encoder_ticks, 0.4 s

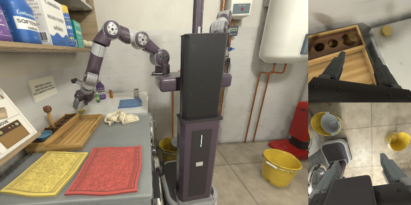R joints 43 10 37 96 0 37 -43, 322 -432 207, 0 0 -100, 0 -100 0, 94. L joints 106 50 10 96 97 29 39, 22 709 129, 35 53 -78, 83 -55 0, 66. Torso joints 813. Base. Camera -848 353 416, 93 -12 -34, -14 -99 -4
2536,2163,2467,3142,2047,2468,1560,94,3254,2621,2158,3142,3157,2377,2491,66,813,0,0,2048

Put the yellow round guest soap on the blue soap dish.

2536,2163,2467,3142,2048,2469,1560,94,3112,2718,2126,3035,3086,2374,2578,66,813,0,0,2048
